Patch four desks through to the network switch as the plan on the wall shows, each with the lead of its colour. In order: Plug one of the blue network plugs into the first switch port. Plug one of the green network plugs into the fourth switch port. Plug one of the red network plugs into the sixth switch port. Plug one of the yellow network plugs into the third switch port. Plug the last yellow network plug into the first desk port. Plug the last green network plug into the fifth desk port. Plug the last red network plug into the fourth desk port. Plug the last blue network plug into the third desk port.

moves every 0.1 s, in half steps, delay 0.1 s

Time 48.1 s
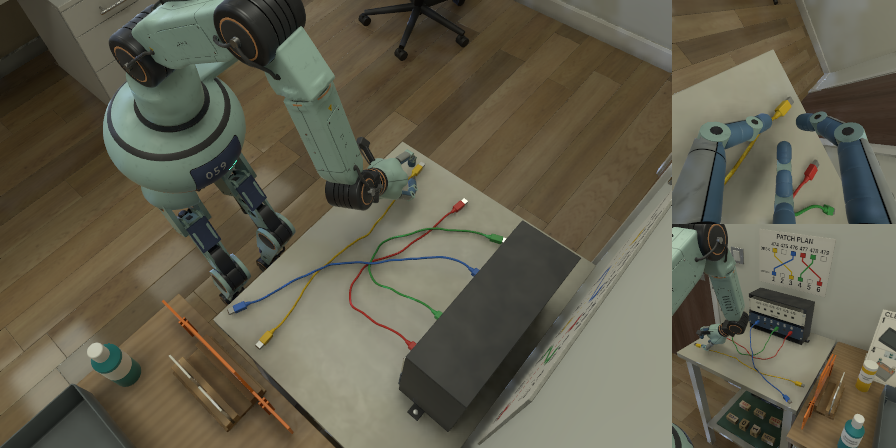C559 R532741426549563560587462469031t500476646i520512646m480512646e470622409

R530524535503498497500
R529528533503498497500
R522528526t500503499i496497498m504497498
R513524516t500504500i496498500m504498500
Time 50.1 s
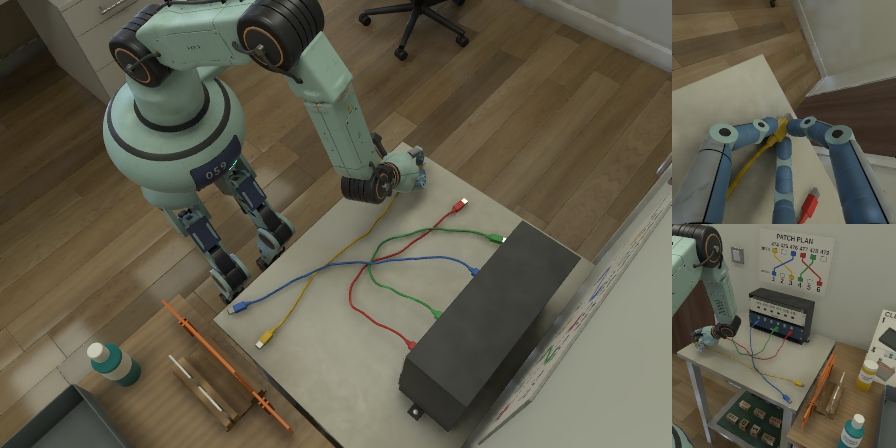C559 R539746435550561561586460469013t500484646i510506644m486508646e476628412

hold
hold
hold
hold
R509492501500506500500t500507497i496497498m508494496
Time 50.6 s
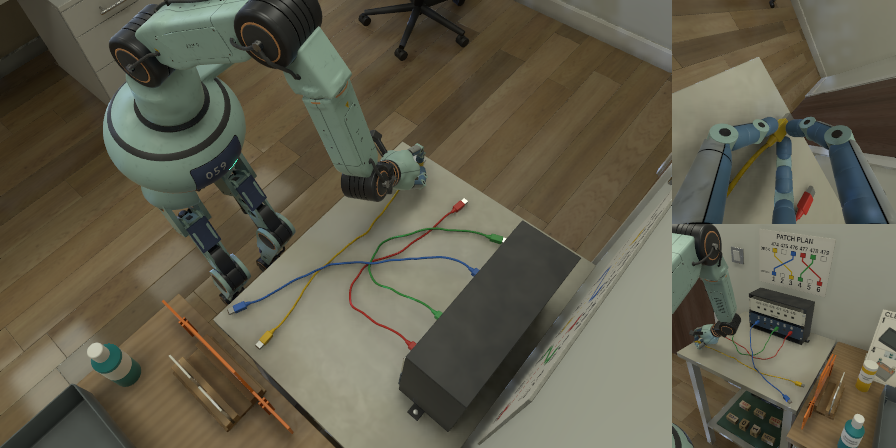C559 R539745435550561561587460469012t500484646i509506644m486508646e476627413

R519482503502514499500t500510496i492495496m511492494
R525474503502520499500
R526472500501528497500m510491494
R524474494501532497500t500510495i496498498m511489493
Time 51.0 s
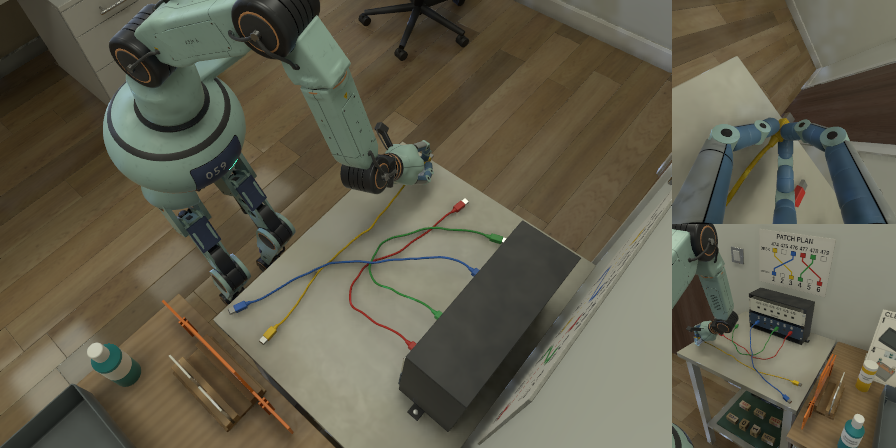C559 R544741435557560556582460459006t500486645i504502641m488509645e475624415

R519476488501536497500t500512494i494497497m514487491
R513482479501536497500t500515492i492495494m516485488
R509484475501536497500i492496495
R504488468501538497500i493496495
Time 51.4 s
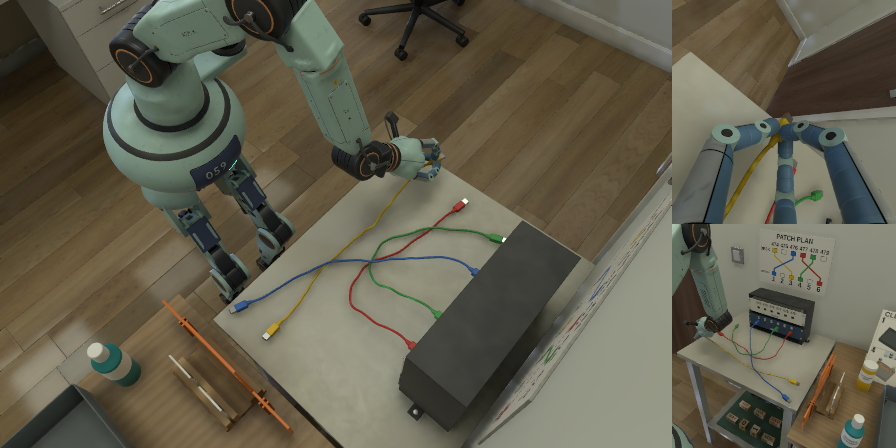C559 R548736431570559540568460439005t500486645i503501641m489509646e474618418

R499490461499538498500m516485488
R495492457499536498500
R494494450499536498500t500517491i491495494m519483485
R490498446499536498500t500515492i493496496m517483487
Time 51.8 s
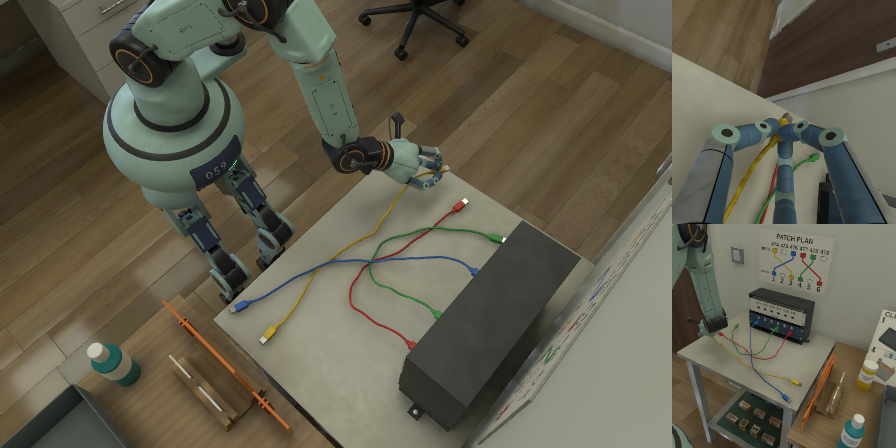C559 R548734422580558519548459423005t500486645i503501640m488508646e472615420

R488500440499536498500t500516491i492495494m518482485
R487502434498538496500t500519489i490494492m521481482
R486502430498538496500t500517491i492496495m519482485
R484504426499538498500t500519489i490495493m521481482
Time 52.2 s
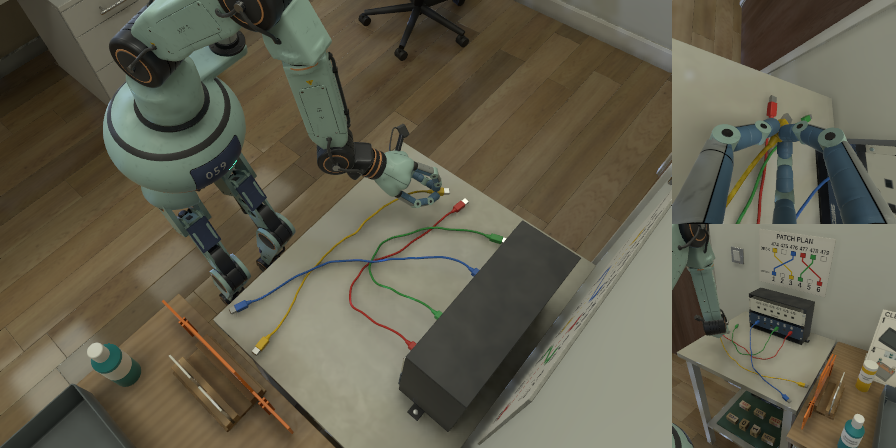C559 R545734407583556497525458413004t500486645i502501640m488508646e471615419

R484504422499538498500t500521487i488493491m524479479
R487504417499538498500
R488504414498536496500
R488504410498536496500m523479479
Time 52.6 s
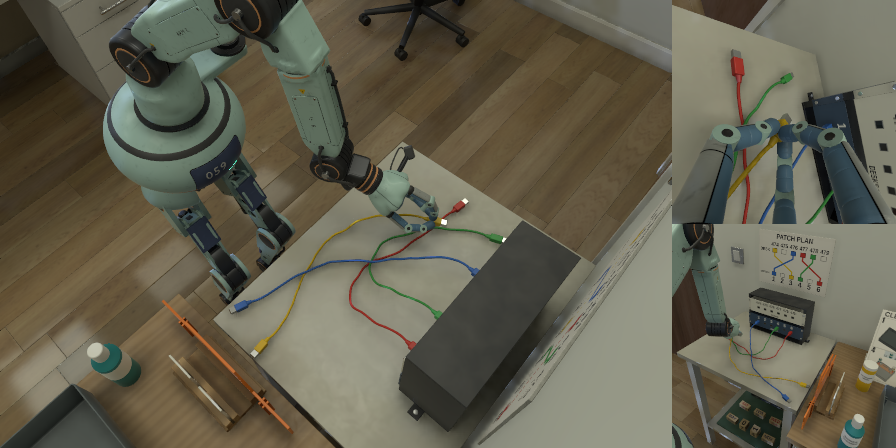C559 R542734390580555475500458409004t500486645i502501640m488508646e470616416

R488504405497538499500i489494492
R490502404497538499500
R496500402497538499500
R502502408497532499500
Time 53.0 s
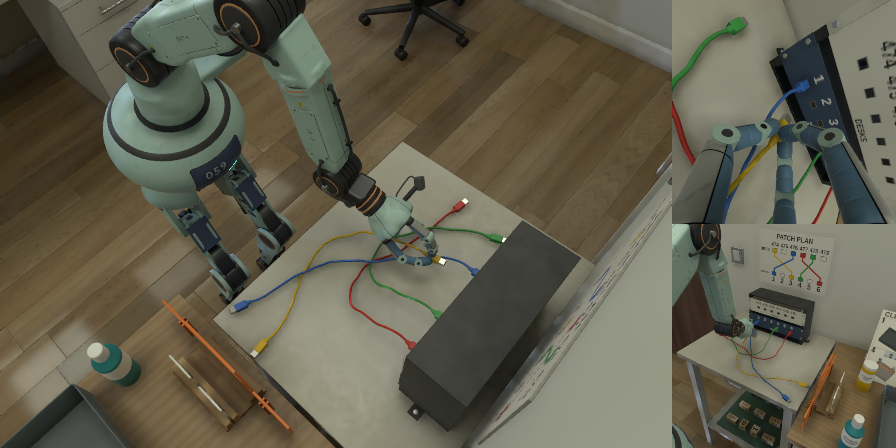C559 R540735368571553453475457413004t500486645i502501640m488508645e470619412

R509502418497526499500
R516502439499516498500
R521502463i490494493m523478479
R515502483498502501500t500519489i493496496m520479482
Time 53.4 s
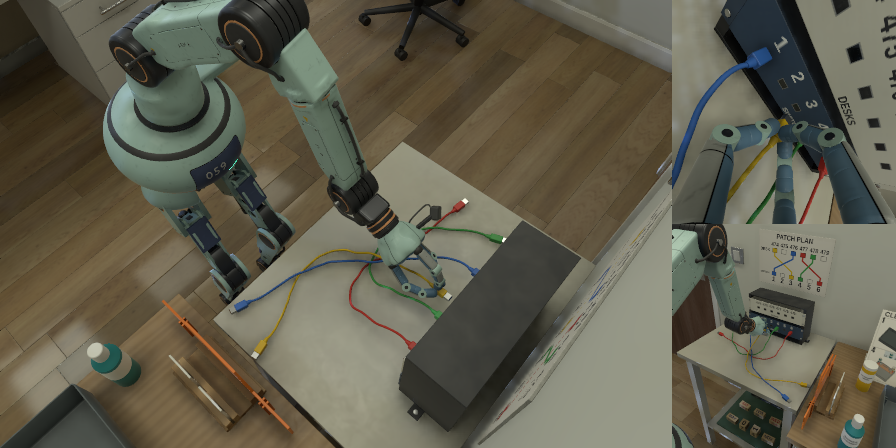C559 R542736353563552442461457419004t500486645i502501640m488508645e471623409

Rt500515491i498499499m516481486
hold
Rm516481486
hold
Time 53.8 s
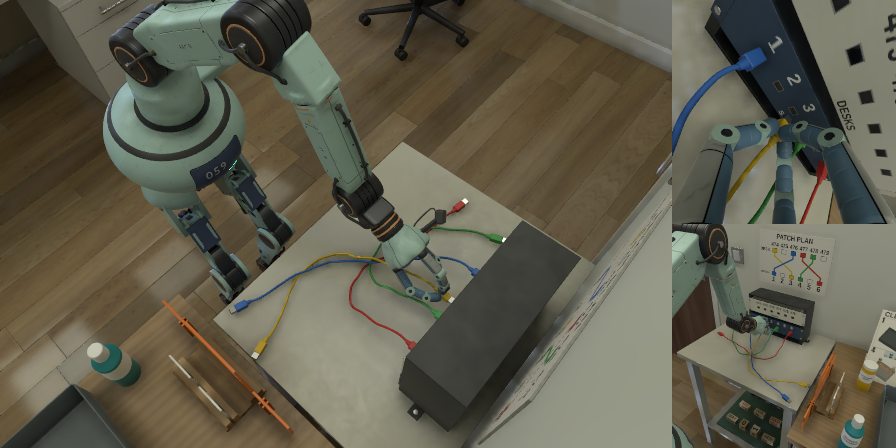C559 R543736351563552442461456419004t500486645i502501640m488507646e472625409

R502500499i499500500
R503500497499500498500
R504500494498502494500
R504500494498502494500
R505498496498500494500
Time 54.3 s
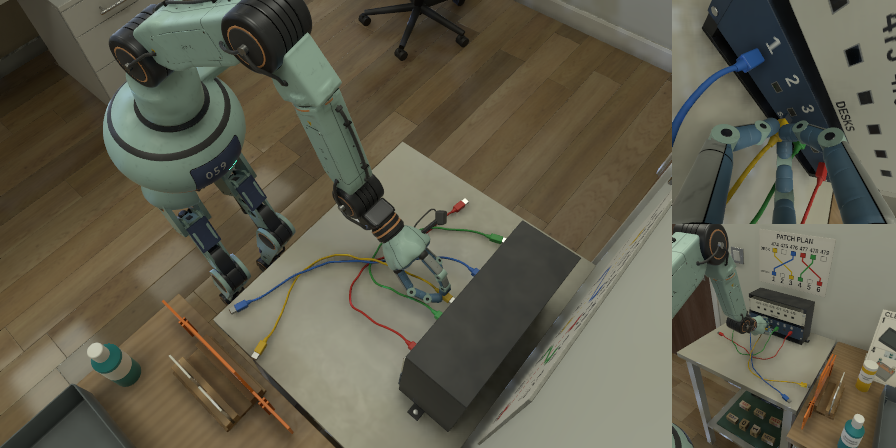C559 R544736351563550441460456420004t500486645i502501641m488507646e472626408

R506498493
R510500492
R510500492
R510500492t499517490i500501500m516480485
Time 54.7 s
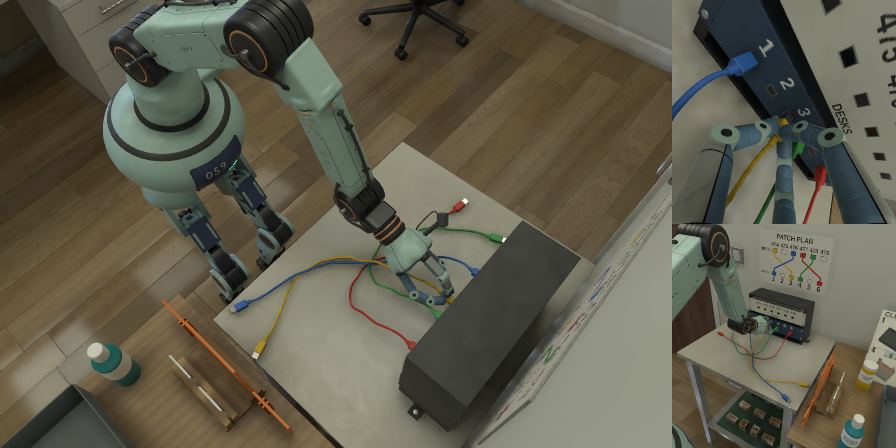C559 R545736349564548440458457420004t500486645i502501641m488507646e473627408

R511500489t500515493i492496494m519489488
R514500487t500517491i490494492m522487485
R515500485t500519490i488493490m524485483
R517500484t500521488i486491488m526484480
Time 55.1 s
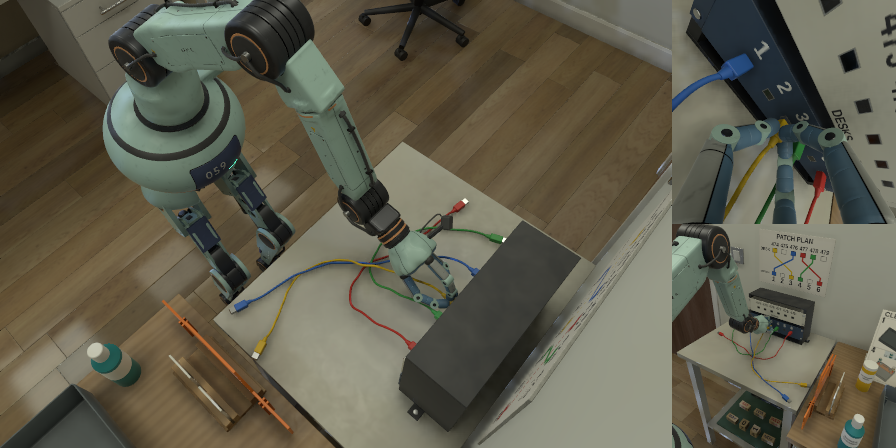C559 R547736348564548440459457420004t500486645i502501640m488508645e473628407

R517500484i486492489
R515502485m525483481
R508502492
R503502497
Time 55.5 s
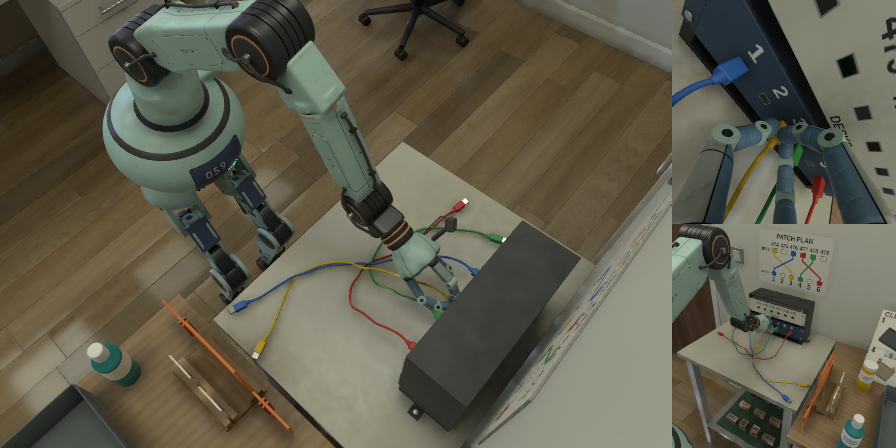C559 R548735347564549441459457420002t500487645i500501639m489509645e473629407

R500502500
R497500503
hold
R496500502t500518490i489493491m522484483
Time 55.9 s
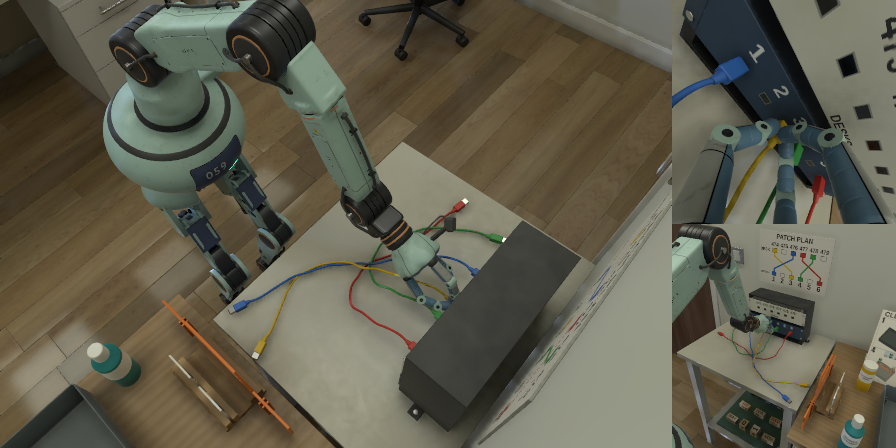C559 R548736347564548440458457420003t500487645i501501639m490509645e473628407

Rt500516492i492494494m520485486
Rt500517490i490494492m521484484
Rt500518490i489493492m522484484
R498500501t500513493i495496496m516487489
Rt500502498i506503503m504494497
Rt500495501i515508507m495500501
Rt500494501i517509507m493500501
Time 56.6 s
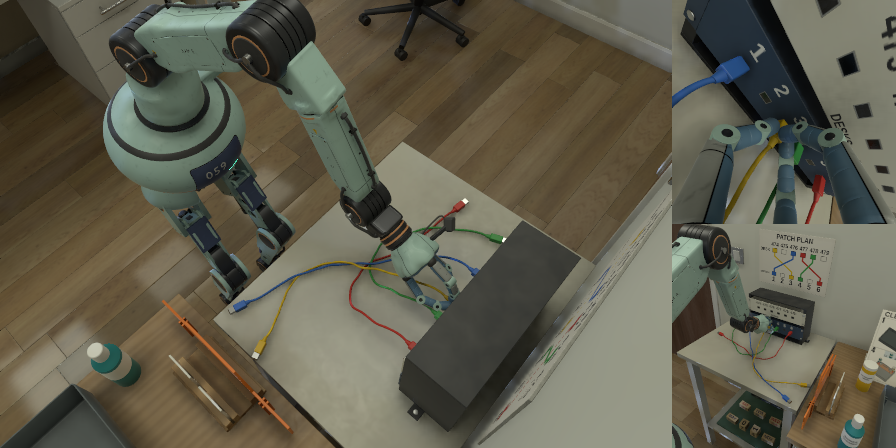C559 R548736347564548440458457420006t500485646i503502641m489509646e473628407

Rt500495501m493500501
Ri505503502m493500501
Rt500499500
R498498501t500498500i504503501m492502501
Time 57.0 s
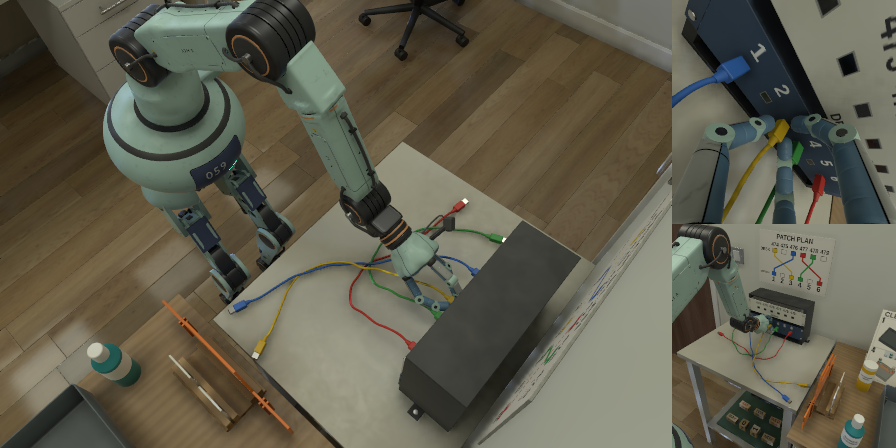C559 R548736347564548440459456420021t500480647i515509646m485509646e473628407

R490488508502502499500i505503501m492502501
R482476514502506499500t500497500i507504500m490504501
R474472515501516502500i504502500m492504501
R464474513502526504500i501501500m497502500
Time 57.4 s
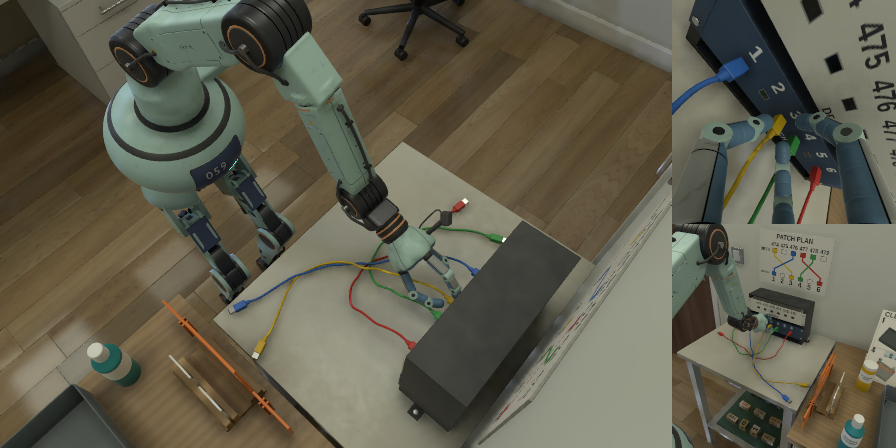C559 R545732349562548439456457421032t500477647i521512647m477512647e472625408

R446482512503534503500m503500500
R428486509503538503500
R413490504504538505500i500499500m504499500
R400494501504538505500
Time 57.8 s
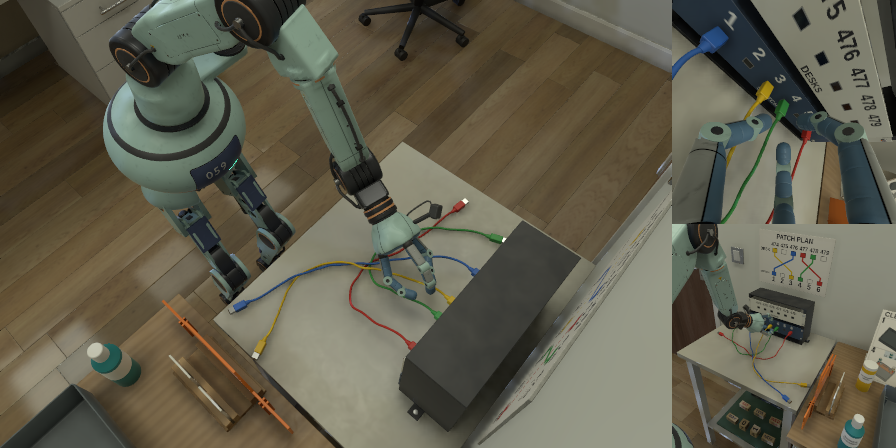C559 R532728351545551427439458433033t500476646i521513647m477512647e471618414

R393500498503538503500
R391502494503538503500
R391504494505536502500
R388506493505536502500
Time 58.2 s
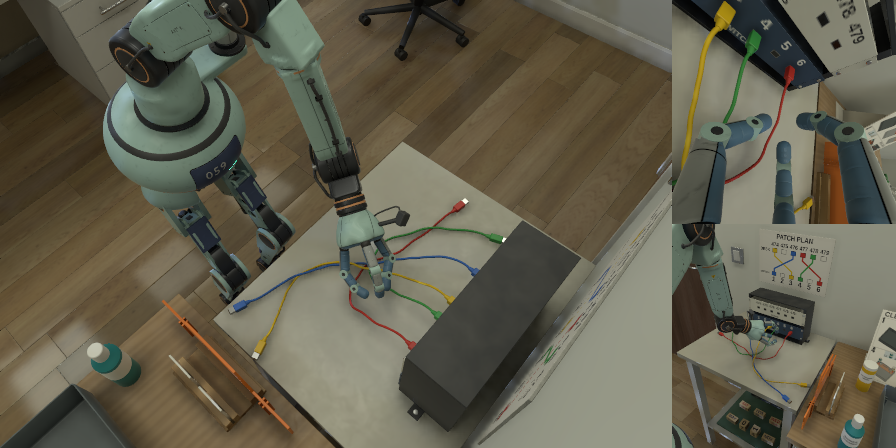C559 R508728350523555420424459450032t500476646i521512647m479512647e467613415

R389510490503536503500
R393512489503536503500
R393516489505536502500
R397518487504536500500
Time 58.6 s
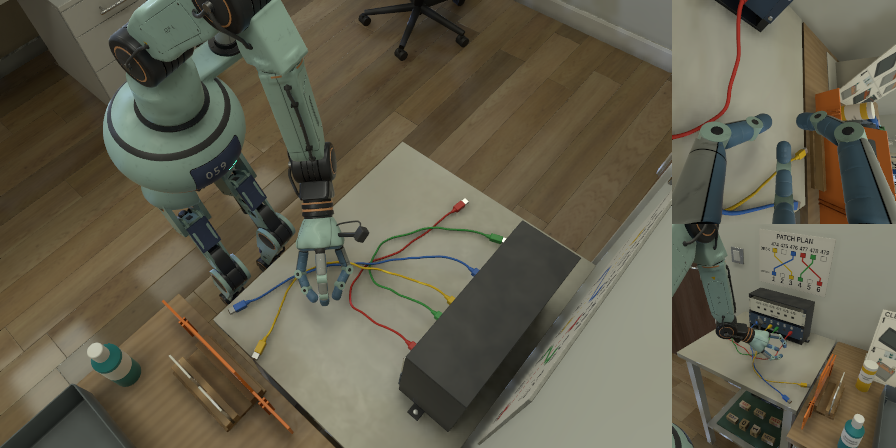C559 R484731347502558418414460469032t500476646i521512647m479512647e463611413

R405522486504538500500
R419524484504540500500
R440524486504538500500
R459524489504532500500
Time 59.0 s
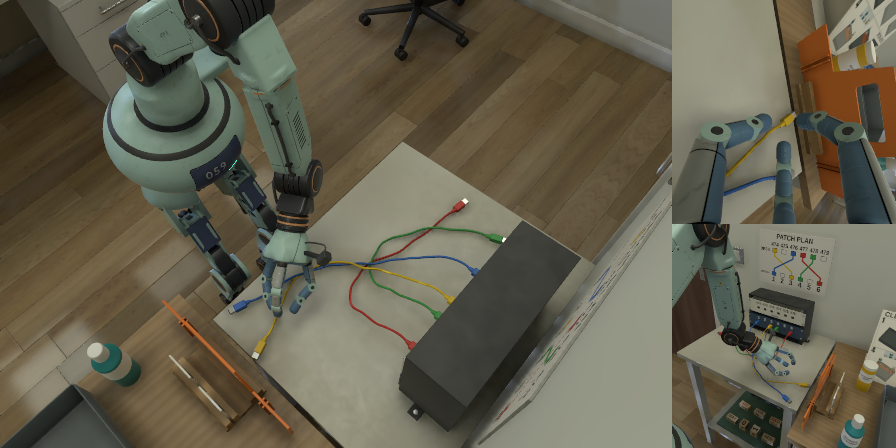C559 R464736344480561423408461493032t500476646i521512647m479512647e460612407

R477520492504526500500
R489514494502518499500
R497508497
R500502500500502500500
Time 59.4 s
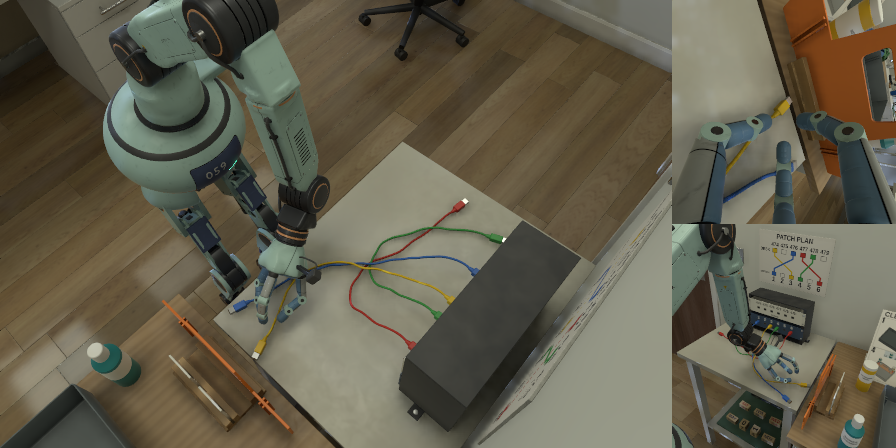C559 R459740343468563429408461507032t500476646i521512647m479512647e461616404

hold
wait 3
R499500498
hold
R499500498
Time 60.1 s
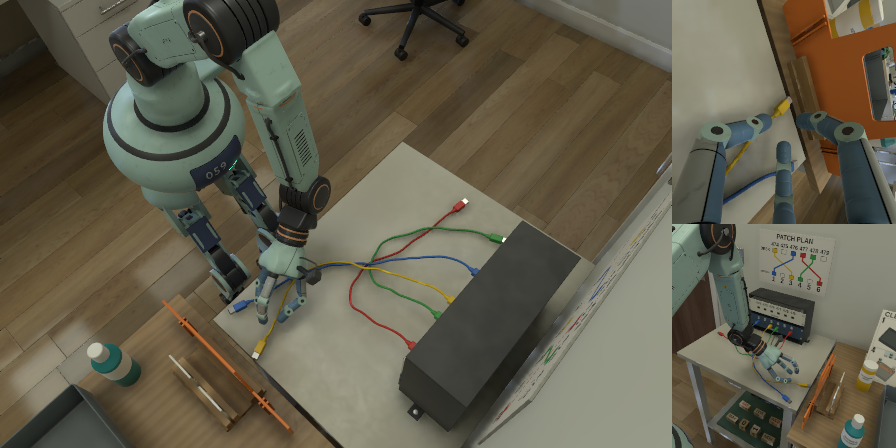C559 R459740343468563429408461507032t500476646i521512647m479512647e462616404

hold
hold
R495506489
R491512478498500501500
R483520466498498501500
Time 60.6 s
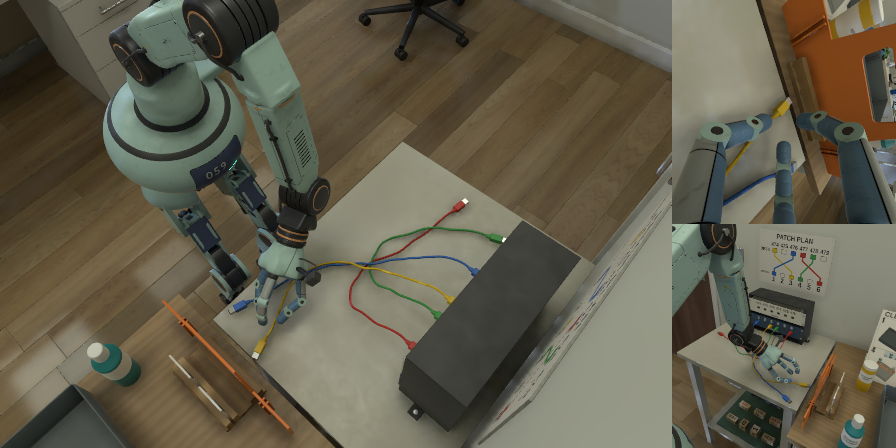C559 R459740342468563429408461507032t500476646i521512647m479512647e461617403

R481524460498498501500
R483526466498498501500
R487526475498498501500i499500500m501499500
R491522484t500504499i494497498m506497498
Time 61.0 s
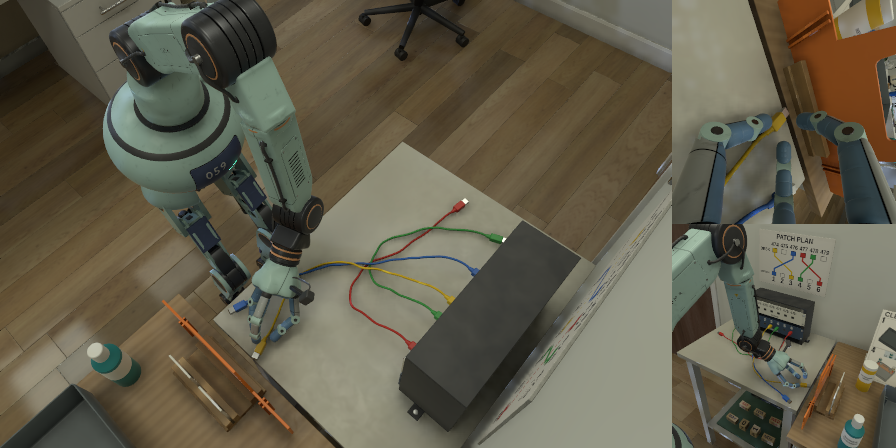C559 R456745334468561428408460507032t500476646i521512647m479512647e460622397

R495518489t500505500i495498500m505497500
R498512494i496498500m504498500
R499506498t500501500i499499500m501499500
Rt500504498i493496497m507496497
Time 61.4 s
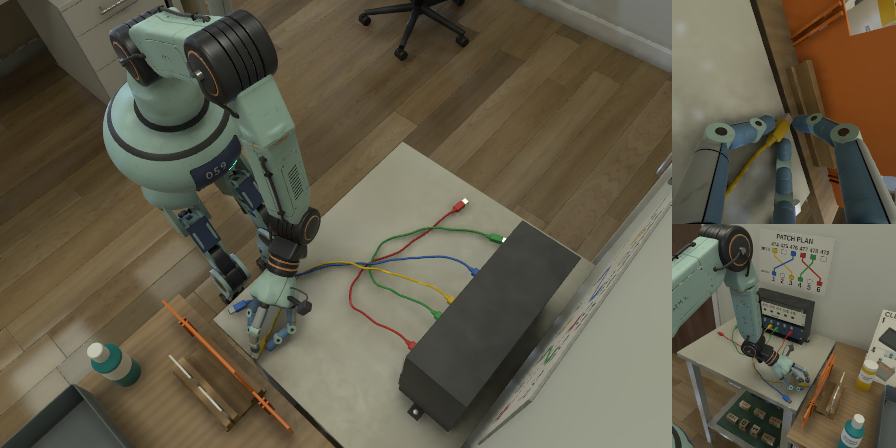C559 R454749331468561427408460507022t500481646i517510646m484509647e460626394

R500502500t500508497i489493494m512494494
Rt500509497i488493494m512493494
Rt500505498i496498498m506495497
R500502500t500501499i503502502m499495499
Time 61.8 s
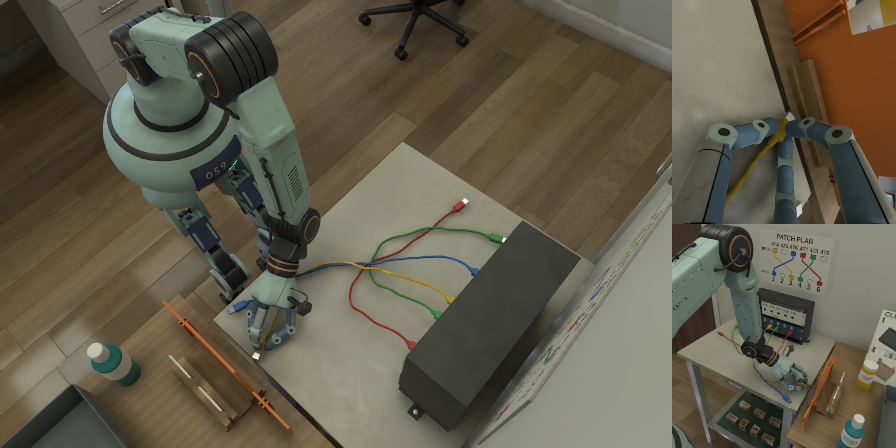C559 R454749331468561427408460506009t500484645i507504642m490509645e460626394

R500500500t500502499m500494499
Rt500502499m499495499
R500498500m501496499
R500496500m503496498
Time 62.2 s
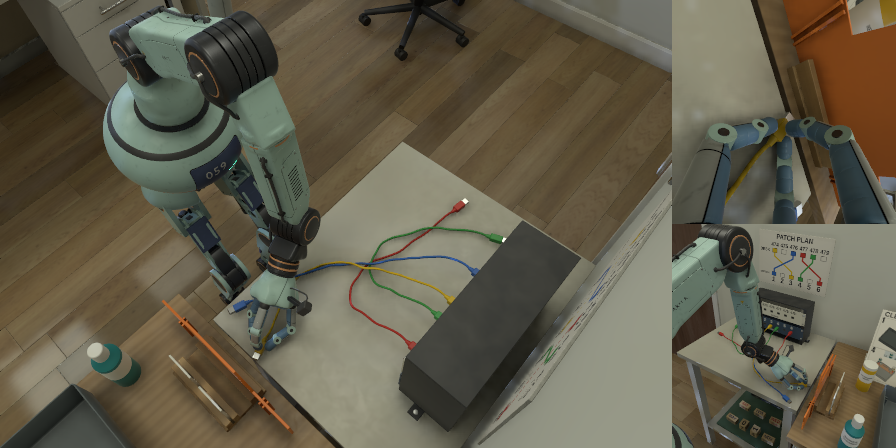C559 R454749331468561427408460506012t500483645i510505643m487508645e460626394

R500488500
R500482500
R500480500
R500482500
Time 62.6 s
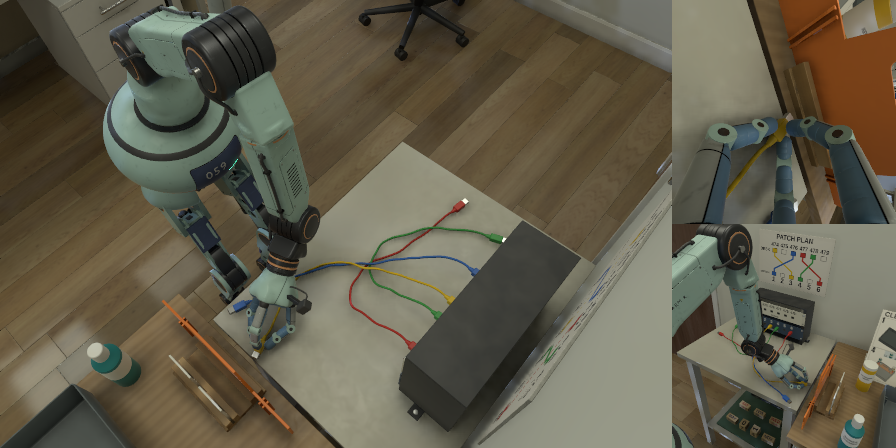C559 R454747331469561427408460506013t500483645i510506644m487508645e460624395

R500488500
hold
hold
R502484506500494500500t500504499i498499500m504495498
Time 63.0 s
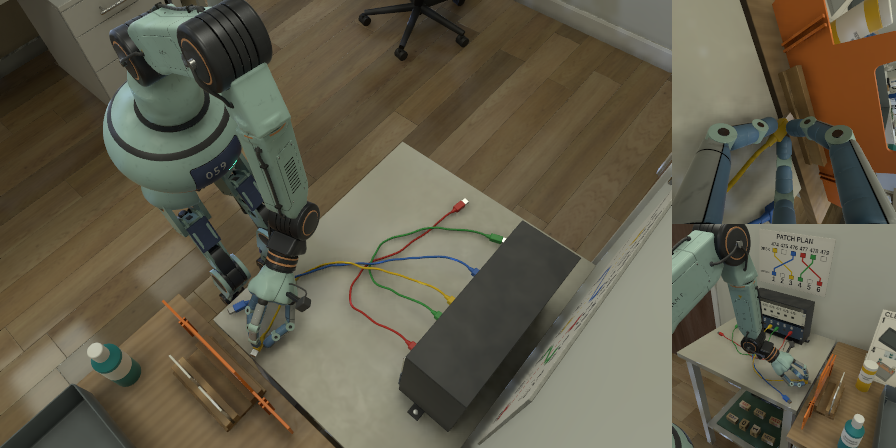C559 R454744331469561427408460506013t500483645i510506644m487508645e459622396

R507466510498488501500t500508497i494497497m509493495
R519452518498480501500t500509496i493496496m510492494
R533446527498474501500t500509496i494496496m510491494
R552446535497468499500t500509496i496498498m509490494
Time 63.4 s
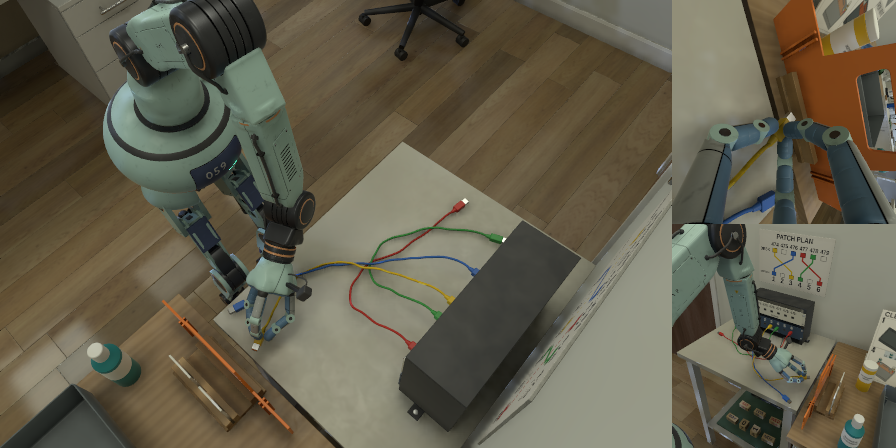C559 R456738333475560424408460499008t500485645i506503641m489508645e457616400

R569448540497466499500t500511495i495497498m512488492
R579456543498468501500t500513493i493496496m514486490
R585460542498470501500t500515492i491495494m517484487
R587466541497472499500t500517491i489494492m520483485
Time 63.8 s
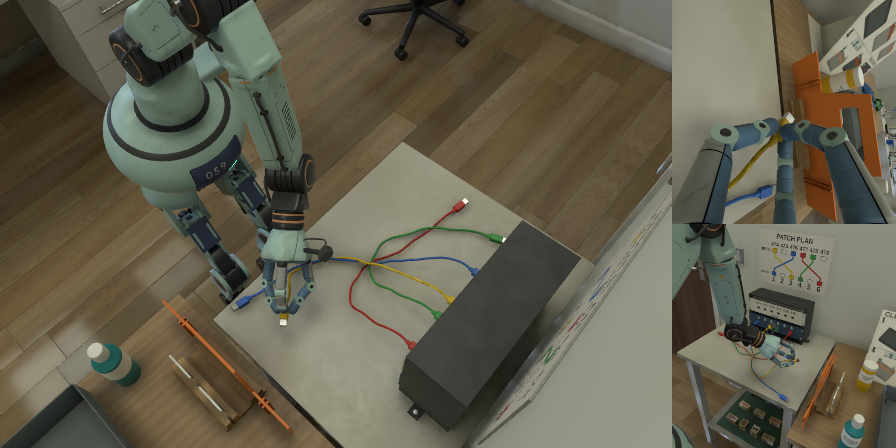C559 R471727342494559419411460478006t500485645i503502641m489508645e456606410

R591470540499472498500t500515492i493496495m517484487
R592474539499472498500
R590478538497474499500i494497496
R592480537498476501500t500514493i495498497m516484488
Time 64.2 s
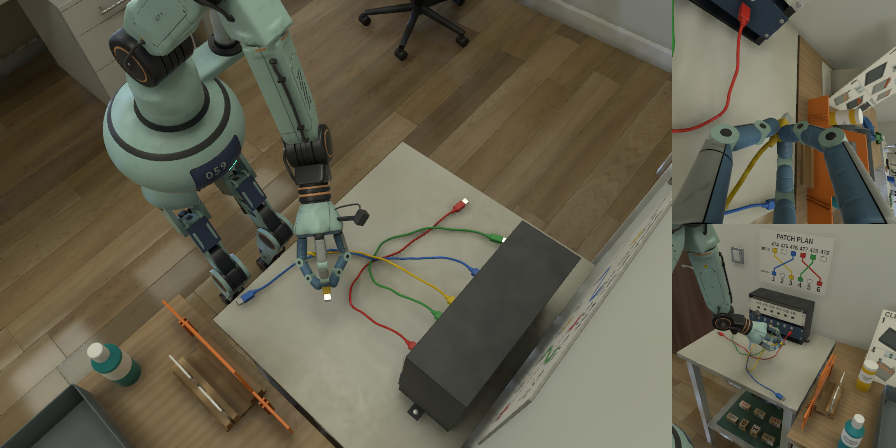C559 R491720351511558419417460460004t500485645i502501640m488508645e457602418

R594482537499476498500m515484488
R595484536499474498500m515483488
R595486536499472498500
R595486534499472498500t500517491i493497496m518482485
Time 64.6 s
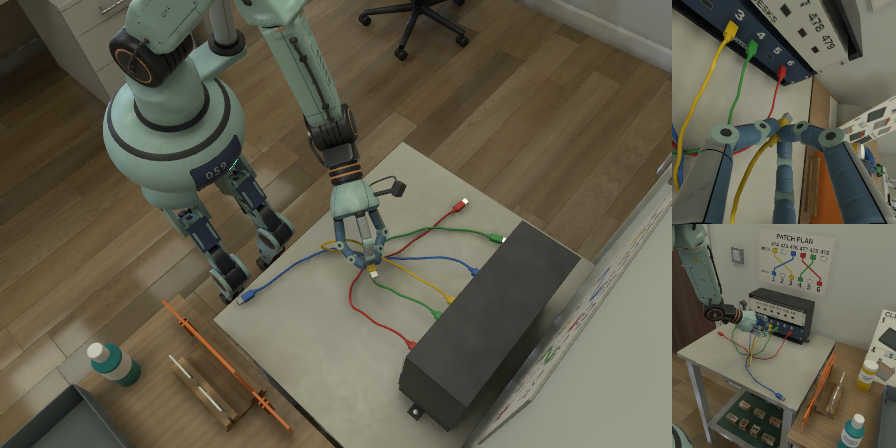C559 R511716360525557422426459447005t500485645i502501640m488508645e461602424

R596488533499472498500t500519489i491495494m521480483
R599492528499470498500t500521488i489494492m523479480
R597494524499466498500
R589498517498464496500
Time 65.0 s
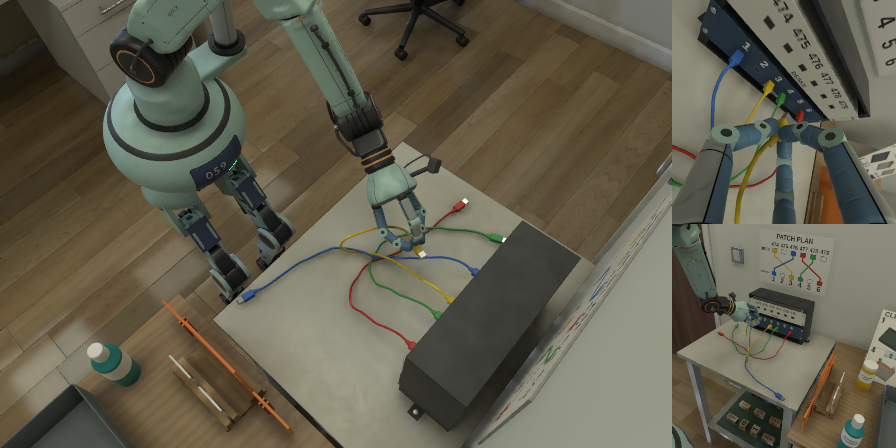C559 R533714367542556428438459433004t500486645i502501640m488507645e464604427

R580500510498464496500m523478480
R566506496499470498500
R553508482499478498500
R537508476499488498500
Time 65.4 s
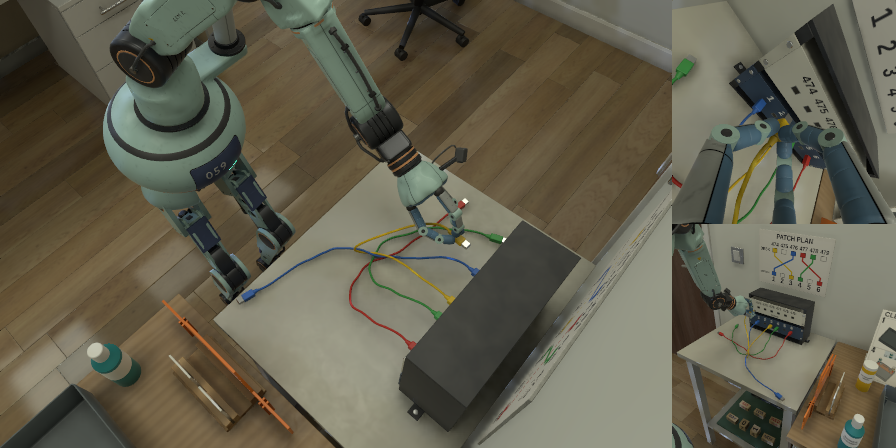C559 R551714370558554440456459420004t500486645i501501640m488507645e468608425

R526506478t500521487i490495493m523478479
R512502488t500519489i493497496m520479482
R504500494t500515492i498500500m515481487
hold
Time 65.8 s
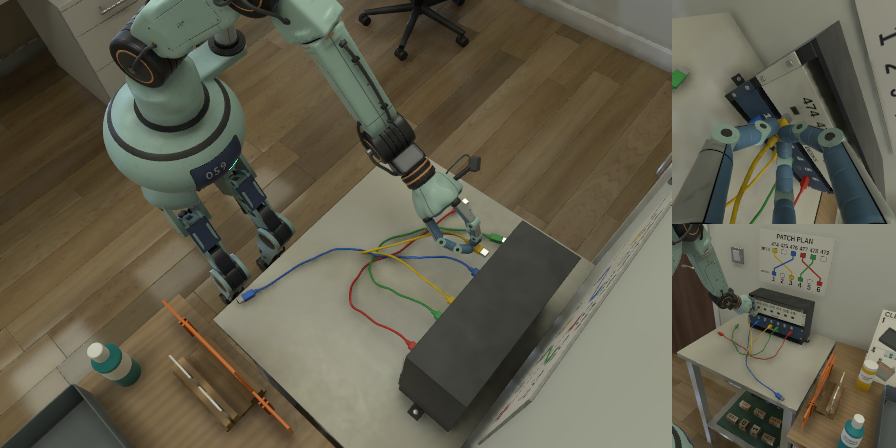C559 R557715366562554443460459418004t500486645i501501640m488507645e470611423

hold
Rm516481486
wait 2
Rt499516491i499501500m516480486
hold
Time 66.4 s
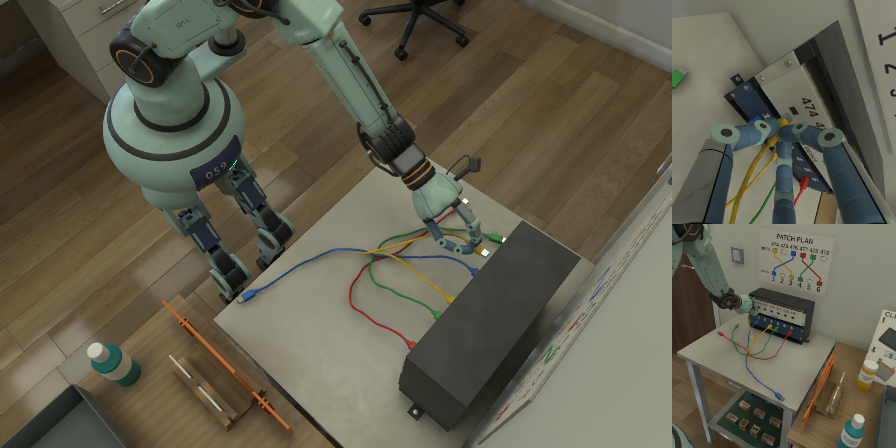C559 R557715366562554443460459418004t500485645i501501640m488507646e470611422

hold
hold
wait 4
Ri500501500m516480485
hold
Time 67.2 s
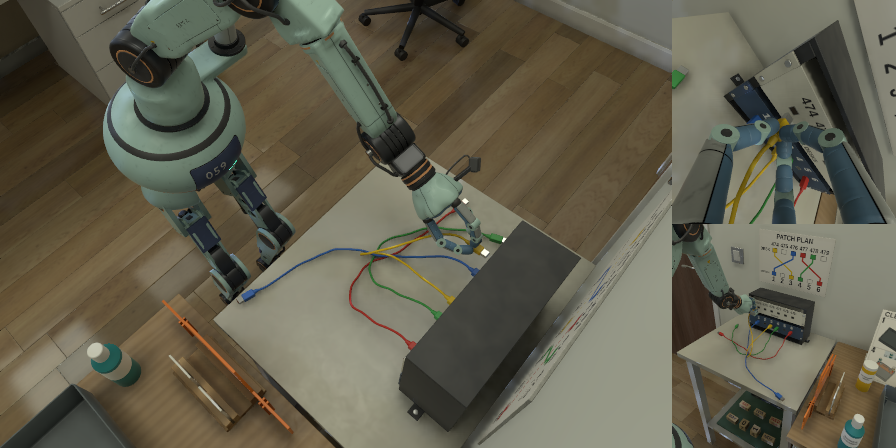C559 R557715366562554443460459418005t500486645i502502641m488507646e470611422

hold
hold
hold
Rt499517490
hold
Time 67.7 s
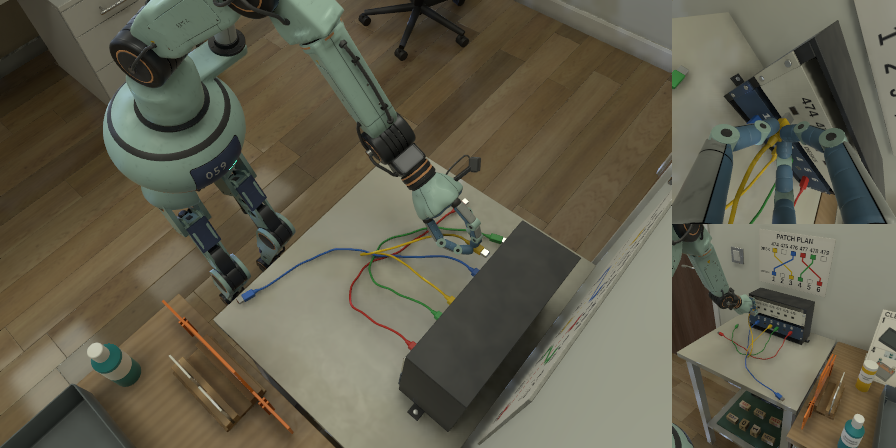C559 R557715366562554443460459418005t500486645i502503641m488507646e470611422

Rt499517490i501499500
R500498500501500502500
R501498497504500505500
R503496497504502505500
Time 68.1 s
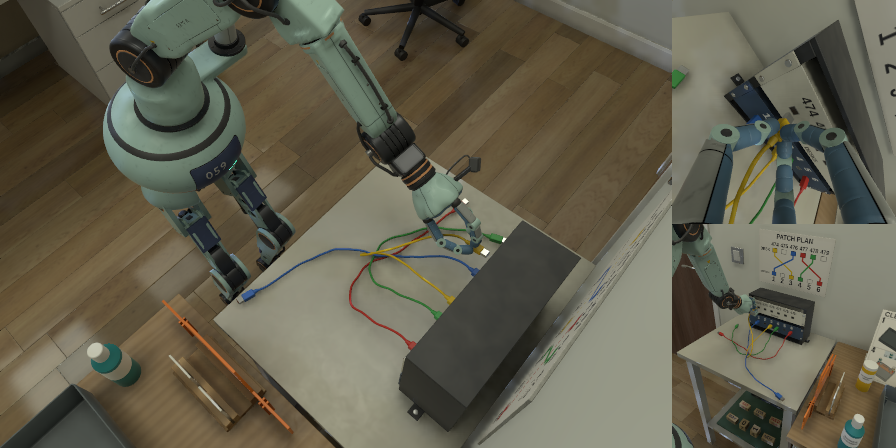C559 R557715366562554443460459418005t500486645i503502641m488507646e470611422

R505496496502502506500
R506498498502502506500t499516491i499500500
R507500495t499510495i505504503m511486491
R507500495t499510495
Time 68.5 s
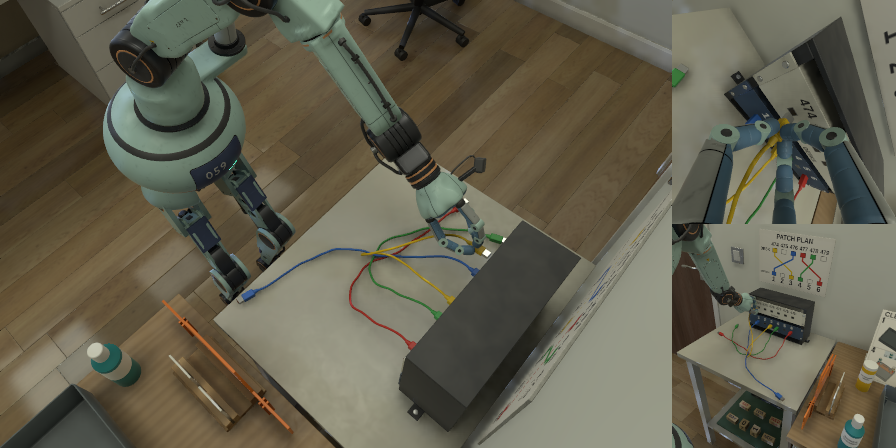C559 R558714365559558443461459418005t500486645i503502641m488507646e469611423

R506500493t499511494i497498497m513487490
R508500492t499511495i495497497m511487492
R508500492t499511495m511487492
R510500492t499511494i501500501m510485491
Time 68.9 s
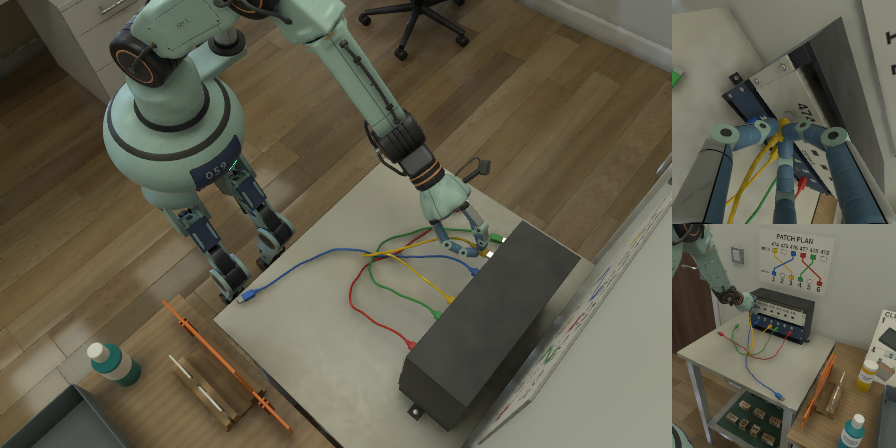C559 R559714364558558443461459418006t500486645i504503641m489508645e470612422

R512498488t499514493i499499500m513483489
R516500487t499516491i496497497m516482486
R517500484t499518490i490494492m520482484
R517500484t499520489m522480482
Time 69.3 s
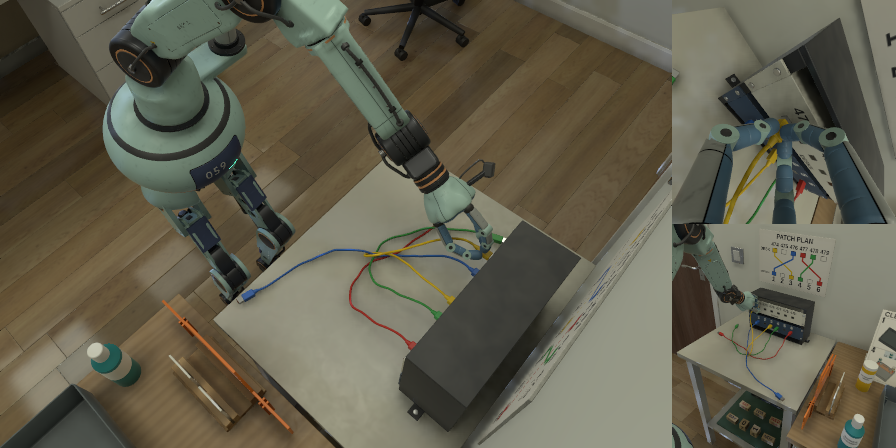C559 R561714362558558443461459418005t500486645i503502641m488507645e471613421

R515500485t499521487i489494492m524479480
R511502491t500520488i488493490m526485481
R505500496i488493491
R500502500
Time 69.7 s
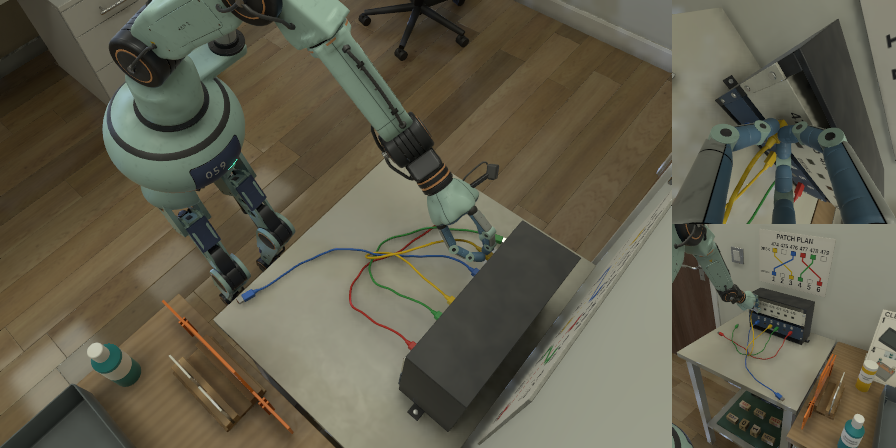C559 R562714361558559443461459418004t500486645i501501639m488507645e471614421

R497502503
R497500503
Rt500516491i490494492m522485484
Rt500513494i494496496m517487489
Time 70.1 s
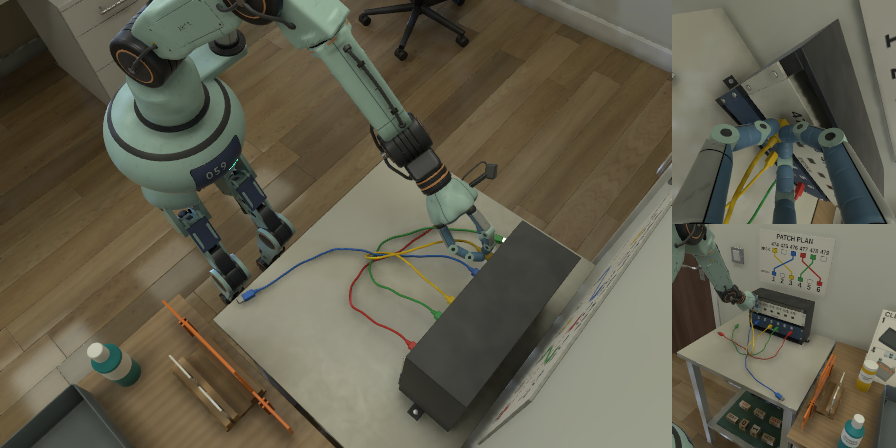C559 R562714362558558443460459418004t500486645i502501640m489508645e471613421

Rt500515492i492495494m520486486
Rt500517491i490494492m522485484
Rt500508496i495497496m511492493
Rt500499500i501500500m499500500
Rt500497500i502501500m498501500
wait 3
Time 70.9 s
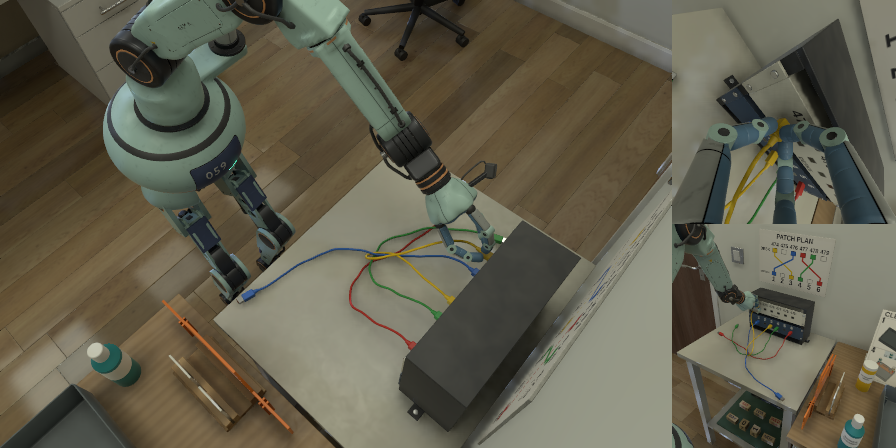C559 R561714362558558443460459418009t500483645i503502640m486510646e471613421

R497494503t500499500i502501501m498501500
R490484508t500501500i501501501m499500500
R487480516500496500500t500496500i510506503m495502500
R483480522500492500500t500495501i513507505m495502501
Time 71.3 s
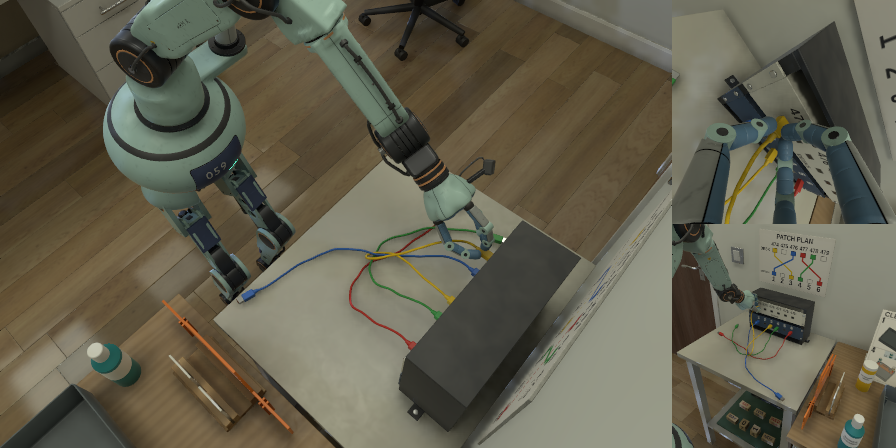C559 R560712363559558443461459418011t500483645i505503641m485510646e470612422

R488496538501486502500t500494501i513507505
R496522558501480502500m497501501
R506548567503476501500i505503502m498500500
R514564568503478503500
